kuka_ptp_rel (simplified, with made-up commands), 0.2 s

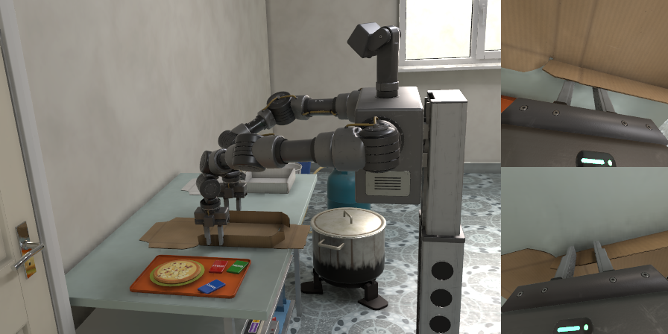R joints 90 20 -121 66 -58 14 51, 618 -238 31, 0 7 -100, -100 2 0, 34. L joints 86 -13 -122 40 -62 23 62, 616 2 30, 0 -7 -100, -100 -5 0, 33. Torso joints 727. Base. Camera 40 1595 804, 25 -92 -29, -97 -24 -7

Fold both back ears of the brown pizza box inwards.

R: PTP_REL {A1 0.94, A2 -1.24, A3 -2.05, A4 0.62, A5 1.58, A6 1.03, A7 -9.06}
R: GRIP(34.3)
L: PTP_REL {A1 0.82, A2 -1.06, A3 -3.33, A4 0.58, A5 2.62, A6 2.41, A7 -8.21}
L: GRIP(33.8)
